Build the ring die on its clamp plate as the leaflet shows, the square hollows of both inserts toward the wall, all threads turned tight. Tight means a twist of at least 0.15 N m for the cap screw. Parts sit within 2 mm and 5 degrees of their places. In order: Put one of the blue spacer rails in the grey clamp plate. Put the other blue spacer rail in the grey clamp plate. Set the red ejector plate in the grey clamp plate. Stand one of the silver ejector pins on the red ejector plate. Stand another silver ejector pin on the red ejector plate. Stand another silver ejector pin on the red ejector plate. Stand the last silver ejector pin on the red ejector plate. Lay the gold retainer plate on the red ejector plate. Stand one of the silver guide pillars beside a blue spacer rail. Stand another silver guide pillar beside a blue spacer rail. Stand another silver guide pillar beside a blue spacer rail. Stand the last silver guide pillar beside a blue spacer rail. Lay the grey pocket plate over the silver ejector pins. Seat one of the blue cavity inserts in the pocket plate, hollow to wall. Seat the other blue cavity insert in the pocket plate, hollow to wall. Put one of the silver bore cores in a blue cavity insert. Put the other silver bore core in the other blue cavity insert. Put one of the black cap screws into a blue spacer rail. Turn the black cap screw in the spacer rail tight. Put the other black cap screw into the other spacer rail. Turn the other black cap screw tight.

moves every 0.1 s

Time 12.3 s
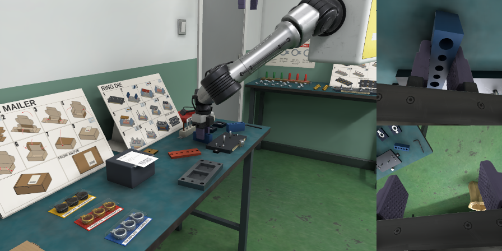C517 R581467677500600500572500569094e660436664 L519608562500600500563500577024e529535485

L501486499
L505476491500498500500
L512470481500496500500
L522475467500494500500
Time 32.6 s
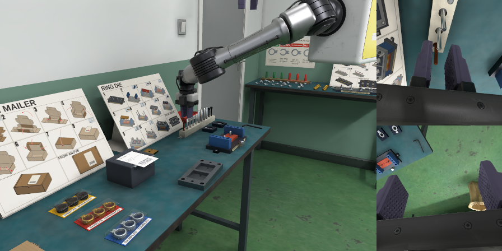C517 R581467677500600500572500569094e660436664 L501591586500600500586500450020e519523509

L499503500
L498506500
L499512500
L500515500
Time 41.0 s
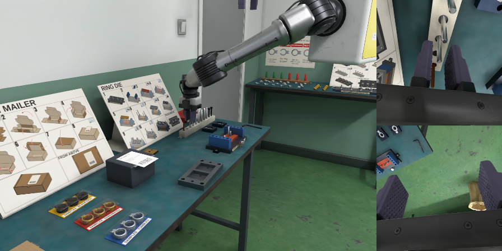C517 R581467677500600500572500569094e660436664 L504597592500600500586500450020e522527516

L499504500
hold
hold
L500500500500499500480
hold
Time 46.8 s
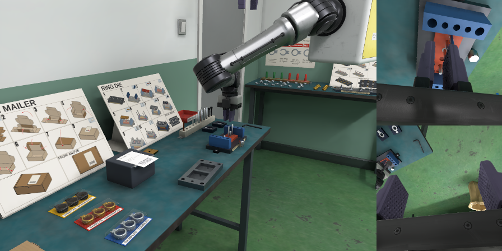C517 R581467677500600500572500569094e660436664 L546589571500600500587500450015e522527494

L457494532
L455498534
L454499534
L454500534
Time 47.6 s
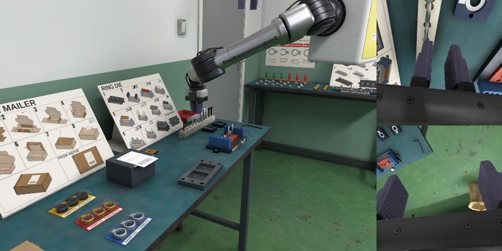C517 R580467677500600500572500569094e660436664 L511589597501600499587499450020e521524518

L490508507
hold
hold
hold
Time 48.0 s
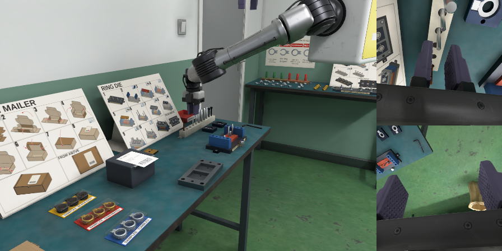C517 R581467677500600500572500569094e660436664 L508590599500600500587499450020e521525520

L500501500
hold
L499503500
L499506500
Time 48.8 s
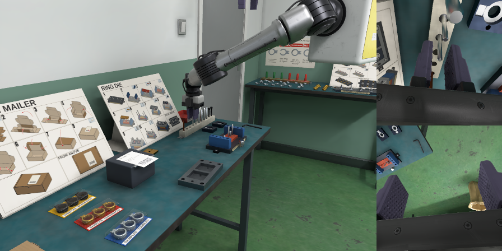C517 R581467677500600500572500569094e660436664 L508596599500600500587500450020e523527522

L500505500
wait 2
L500499500500500500480
L500500500
hold
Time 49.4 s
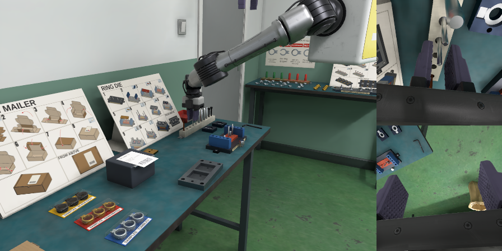C517 R581467677500600500572500569094e660436664 L508597599500600500587500450020e523528522

hold
hold
hold
hold
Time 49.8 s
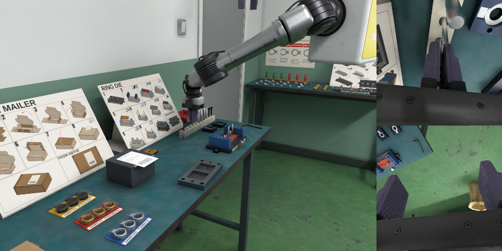C517 R581467677500600500572500569094e660436664 L508598599500600500587500450005e523528522

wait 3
L500493500
L502486497
L510481486
L521481473
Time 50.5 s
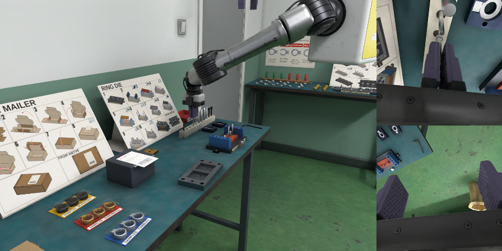C517 R581467677500600500572500569094e660436664 L509593597500600500587500450005e522526518

L530487461500500500500
L534494455e496493454
L536498453501500501500
L537499453501500502500
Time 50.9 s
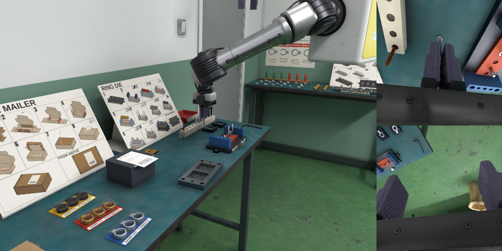C517 R581467677500600500572500569094e660436664 L522589579498600501587502450005e520523500

L539501452502500504500
L539501452503500506500
L537503455504500506500
L532505460503500505500
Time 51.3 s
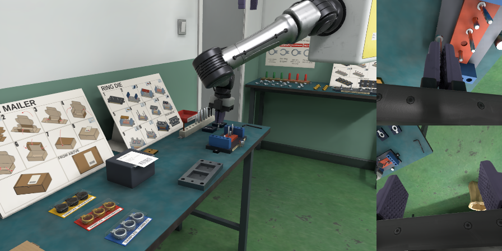C517 R581467677500600500572500569094e660436664 L538589560491599505586511450005e522521481

L523508472502500503500
L513509484
L505506494
hold
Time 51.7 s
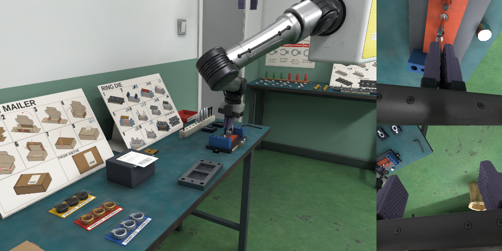C517 R581467677500600500572500569094e660436664 L545592552488599507586514451005e525521475

hold
hold
L499506501
L498511501
L499512500
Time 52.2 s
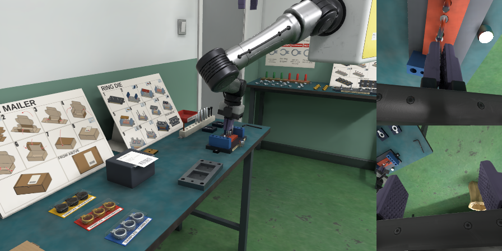C517 R581467677500600500572500569094e660436664 L544595552488599507586514451005e525522475

L500507500
L501504499
L501502499
L500502500498500497500
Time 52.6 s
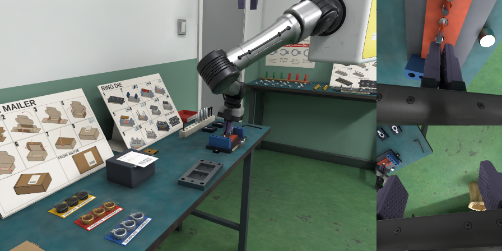C517 R581467677500600500572500569094e660436664 L544596552488599507586514451005e525523475

L499503501496500494500
L497502502495500492500
L497501501495500492500
L498501501497500495500
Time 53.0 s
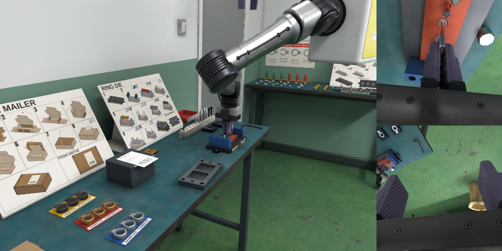C517 R581467677500600500572500569094e660436664 L544597552497600502587504450005e524523478

hold
hold
L500501500500500500510
hold
hold
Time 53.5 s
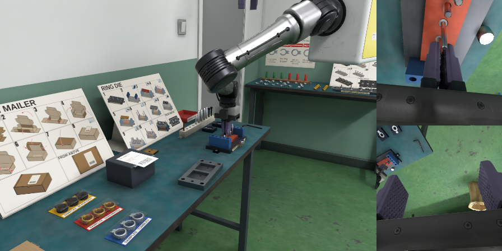C517 R581467677500600500572500569094e660436664 L543597552500600500587500450005e524523478

hold
hold
hold
L500498500
L500493500
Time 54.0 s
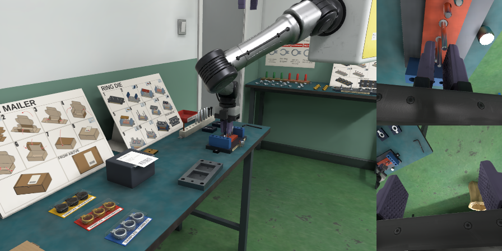C517 R581467677500600500572500569094e660436664 L543597552500600500587500450015e524523478

L499487501
L494480510e493491505
L487475520500500500505
L480479534
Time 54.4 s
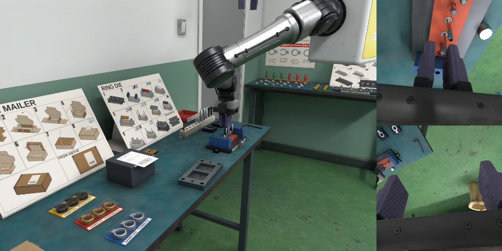C517 R581467677500600500572500569094e660436664 L541590556500600500587500450015e522520480

L475488542
L473494547
L472496548
L471497547
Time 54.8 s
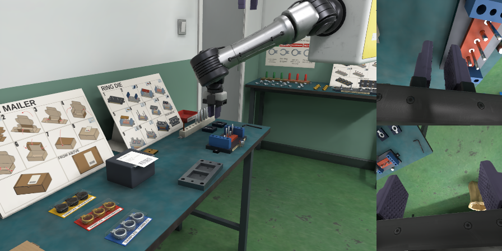C517 R581467677500600500572500569094e660436664 L530586575500600500587500450020e520523495

L471498547
L472498547
L472500547
L474504543
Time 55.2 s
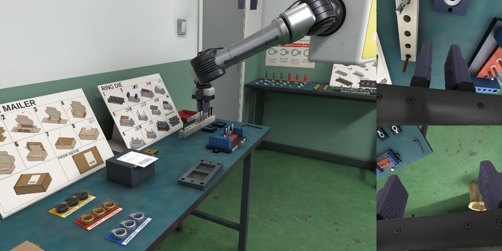C517 R581467677500600500572500569094e660436664 L518585594500600500587499450020e520524514

L477509537e506500540
L486512523
L493513510
L499510501
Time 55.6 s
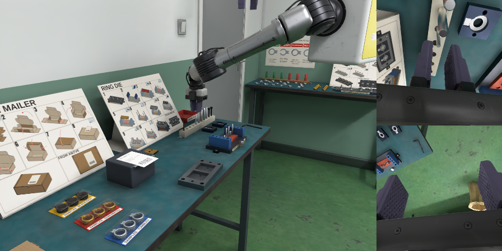C517 R581467677500600500572500569094e660436664 L512589605500600500587500450020e523525526

L500505499
hold
hold
L499503500
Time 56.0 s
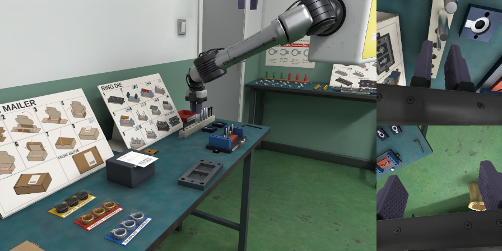C517 R581467677500600500572500569094e660436664 L512591605500600500587500450020e523526526

L499506500
L499512501
L500515500
L500514500
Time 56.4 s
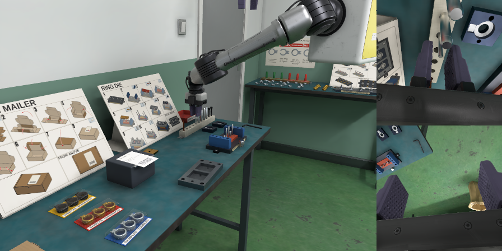C517 R581467677500600500572500569094e660436664 L511595605500600500587500450020e524527527

L500509500
L500504500
hold
hold
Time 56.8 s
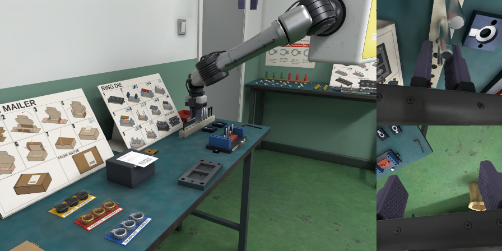C517 R581467677500600500572500569094e660436664 L512597605500600500587500450020e525528528

L499500500500500500480
hold
L500501500
hold
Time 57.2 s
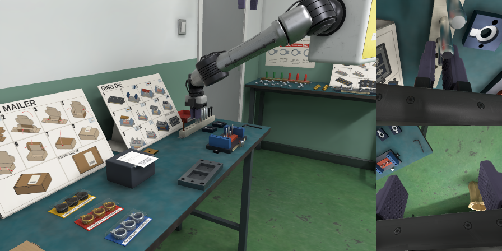C517 R581467677500600500572500569094e660436664 L511598605500600500587500450013e525528528

hold
hold
hold
hold
L500493500
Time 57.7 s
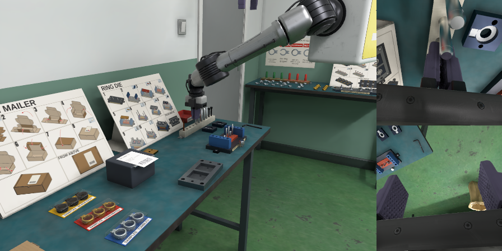C517 R581467677500600500572500569094e660436664 L511598605500600500587500450005e525529528

L500486499
L501475495
L505469488
L512473473
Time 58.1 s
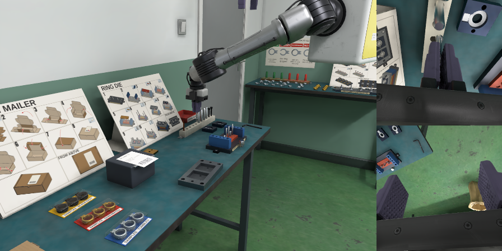C517 R581467677500600500572500569094e660436664 L513587602499600500587501450005e522525523

L518484459
L522494450e493493450
L523499448e496492450
L523500449500500500500
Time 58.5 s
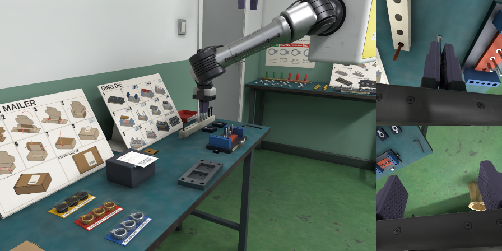C517 R581467677500600500572500569094e660436664 L521584582499600500587501450005e519522504

L523500449501500501500
L524501448502500503500
L525501447503500505500
L525502448503500505500
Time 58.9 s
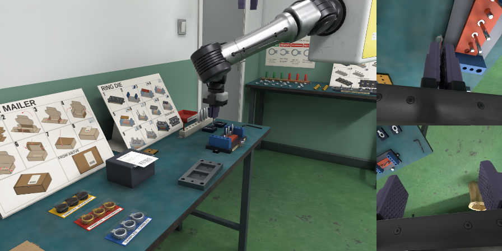C517 R581467677500600500572500569094e660436664 L532584560493600504586508450005e520518483

L524504450503500505500
L520511456502500504500
L516517465502500503500
L509519480
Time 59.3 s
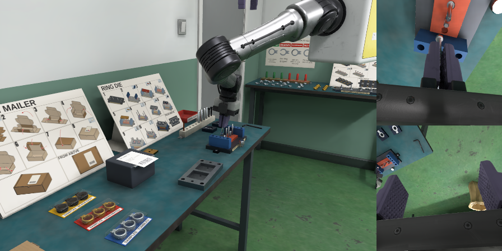C517 R581467677500600500572500569094e660436664 L539589543488599507586514451005e525513467

L503516493500500501500
L500510500
L500504501
hold
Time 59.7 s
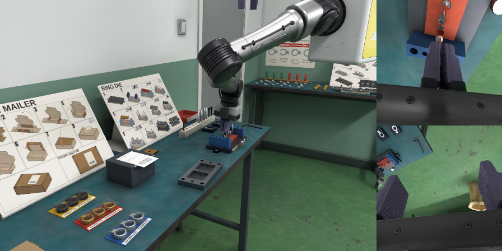C517 R581467677500600500572500569094e660436664 L540593543488599507586514451005e526515467

hold
L499505501
L499511501
L500511500
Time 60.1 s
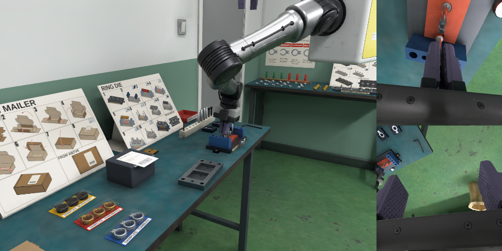C517 R581467677500600500572500569094e660436664 L539595543488599507586514450005e526516467

L500507500
L501504499
L501502499500500499500
L500502499498500496500
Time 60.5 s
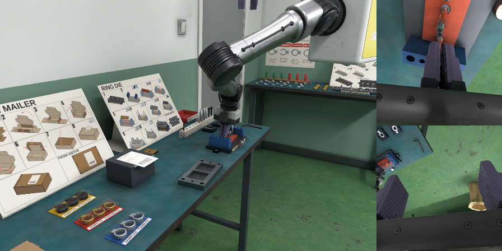C517 R581467677500600500572500569094e660436664 L540597543489599507586513450005e526517468

L498502501496500494500
L497502502495500492500
L497501502496500492500
L498501501498500495500
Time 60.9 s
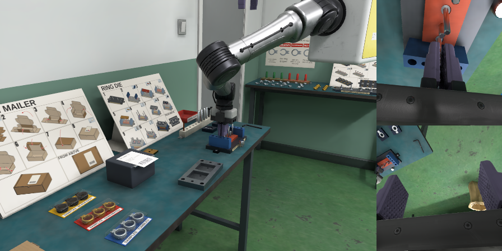C517 R581467677500600500572500569094e660436664 L538597543499600501587501450005e525517470

hold
hold
L500501500500500500510
hold
hold
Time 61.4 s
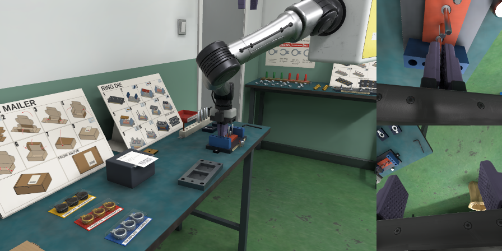C517 R581467677500600500572500569094e660436664 L538597543500600500587500450005e525517470

hold
hold
hold
L500498500
L500493500
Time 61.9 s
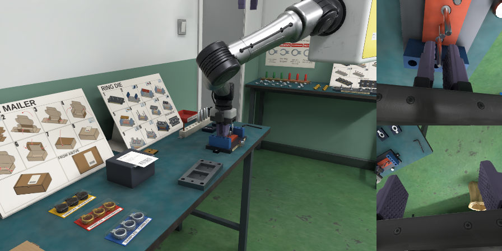C517 R581467677500600500572500569094e660436664 L538597543500600500587500450015e525517470

L498486500
L486481497500499500500
L473479493500499500540
L458487489500498500540
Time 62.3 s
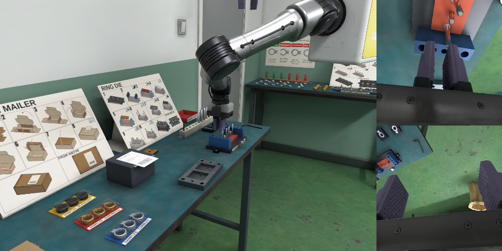C517 R581467677500600500572500569094e660436664 L535592543500600501587500451015e524512467

L449497487500498500540
L445504487500497500540e497487497
L444506487500497500540e497491500
L444506487500497500540
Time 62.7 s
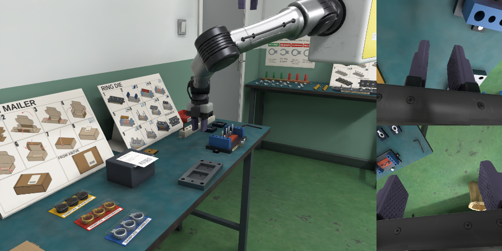C517 R581467677500600500572500569094e660436664 L511591537500600500589500454031e523507465

L445507486500498501532
L446507486500498501500
L445506487500497500500
L445506487500497500500
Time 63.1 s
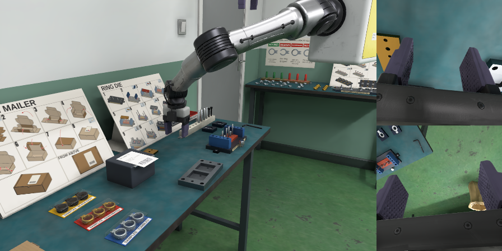C517 R581467677500600500572500569094e660436664 L488594531500600501590500457063e522508468

L445508487500498501500
L449510488500498501500
L456511489499498501500
L469512493
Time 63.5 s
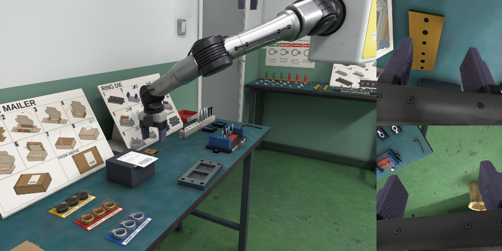C517 R581467677500600500572500569094e660436664 L467597526500600500592500460063e520513477

L483511496500499501500
L494508499
hold
L500501500
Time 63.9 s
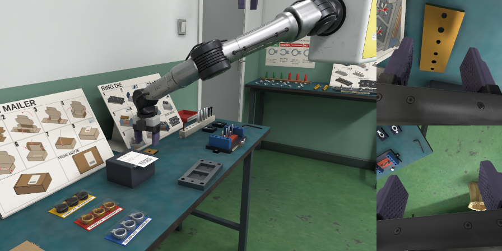C517 R581467677500600500572500569094e660436664 L462600525500600501592501461063e520516481

hold
L500501500
L500505500
L500510500
L500519500
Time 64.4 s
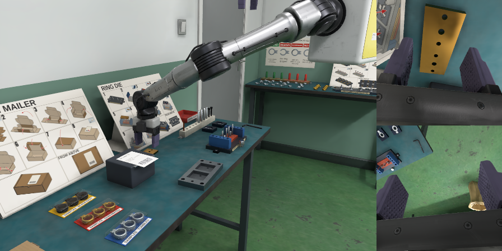C517 R581467677500600500572500569094e660436664 L462602525500600500592501461063e520517482

L500525500
L500523500
L500515500
L499507500
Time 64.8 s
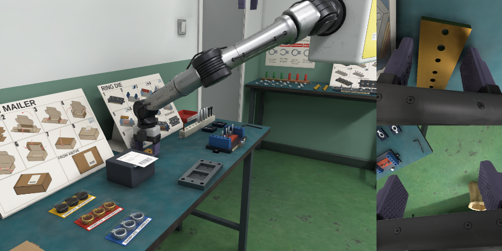C517 R581467677500600500572500569094e660436664 L462611525500600500592501461063e521522487

hold
hold
L500500499499500500460
L500500499499500500460
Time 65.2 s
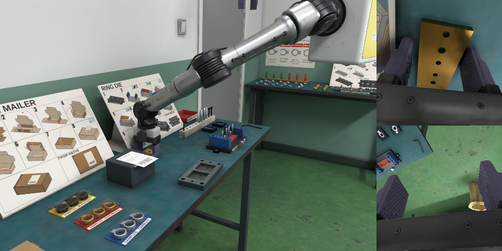C517 R581467677500600500572500569094e660436664 L462612525499600500592501461063e521523487

L500500500500500499460
hold
hold
L500500500500500501460
